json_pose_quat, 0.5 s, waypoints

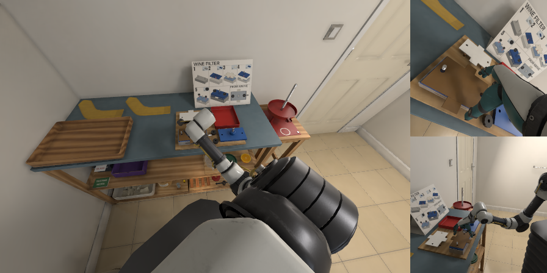R 462 -369 870, -1 0 -100, 83 -55 0, 96, tips 15 -12 123, 23 106 124, 7 106 125, -10 41 65, -21 39 59. Base. Head -41 50. Camera 63 -54 1456, 47 -42 -78, -65 -76 2
{"arm": {"position": [0.462, -0.369, 0.870], "rotation": [0.001, -0.881, -0.473, 0.003], "gripper": 0.096, "thumb": [0.015, -0.012, 0.123], "index": [0.023, 0.106, 0.124], "middle": [0.007, 0.106, 0.125], "ring": [-0.010, 0.041, 0.065], "little": [-0.021, 0.039, 0.059]}, "base": [0.000, 0.000, 0.000], "head": [-0.711, 0.868]}

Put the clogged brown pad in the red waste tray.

{"arm": {"position": [0.462, -0.369, 0.862], "rotation": [-0.002, -0.881, -0.472, 0.001], "thumb": [0.015, -0.005, 0.124], "index": [0.023, 0.099, 0.124], "middle": [0.007, 0.101, 0.125], "ring": [-0.010, 0.041, 0.066]}}
